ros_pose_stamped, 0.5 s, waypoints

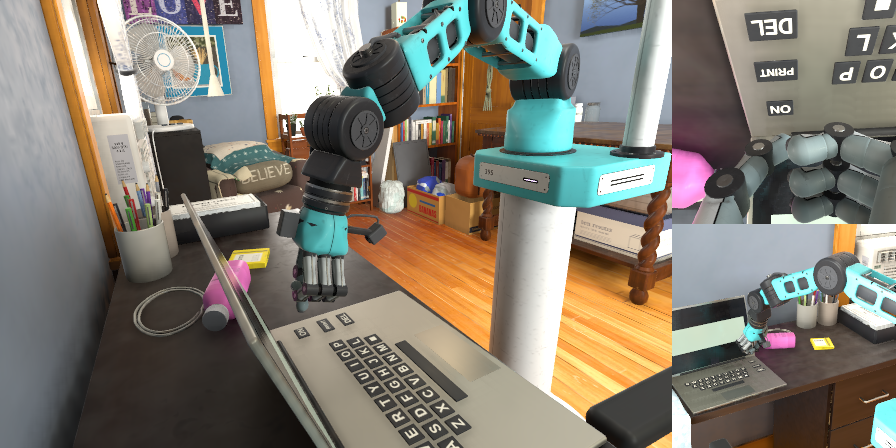R 693 235 57, 32 1 -95, -4 100 0, 0, tips 0 0 122, 19 9 91, 0 9 91, -19 9 91. Camera 816 669 309, -36 -88 -32, -92 39 -6
pose: {position: {x: 0.6926, y: 0.2355, z: 0.0574}, orientation: {x: -0.022, y: 0.987, z: 0.003, w: 0.160}}
gripper: {position: 0.0000}
thumb: {thumb_x: 0.0000, thumb_y: -0.0004, thumb_z: 0.1217}
index: {index_x: 0.0193, index_y: 0.0094, index_z: 0.0913}
middle: {middle_x: 0.0000, middle_y: 0.0092, middle_z: 0.0911}
ring: {ring_x: -0.0193, ring_y: 0.0094, ring_z: 0.0913}

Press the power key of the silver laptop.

pose: {position: {x: 0.6995, y: 0.2313, z: 0.0238}, orientation: {x: -0.022, y: 0.987, z: 0.003, w: 0.161}}
thumb: {thumb_x: 0.0000, thumb_y: -0.0006, thumb_z: 0.1216}
index: {index_x: 0.0193, index_y: 0.0086, index_z: 0.0913}
middle: {middle_x: 0.0000, middle_y: 0.0097, middle_z: 0.0912}
ring: {ring_x: -0.0193, ring_y: 0.0086, ring_z: 0.0913}
